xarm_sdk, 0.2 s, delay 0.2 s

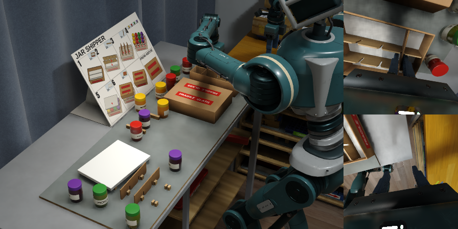R 383 -290 125, 0 0 -100, 26 -96 0, 60. L 528 -62 64, 0 0 -100, 97 26 0, 13. Base. Camera -685 1323 1120, 59 -57 -58, -70 -72 0
right.set_servo_cartesian([383.4, -289.7, 125.1, 179.9, 0.0, 15.4])
right.set_gripper_position(465)
left.set_servo_cartesian([527.5, -62.5, 63.9, -179.8, 0.0, 105.2])
left.set_gripper_position(100)
base.move(0.0, 0.0, 0.0)

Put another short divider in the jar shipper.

right.set_servo_cartesian([383.2, -289.8, 125.1, 179.9, 0.0, 15.4])
left.set_servo_cartesian([516.7, -40.6, 118.6, -179.9, 0.0, 105.2])
base.move(-0.1, 0.0, 0.0)
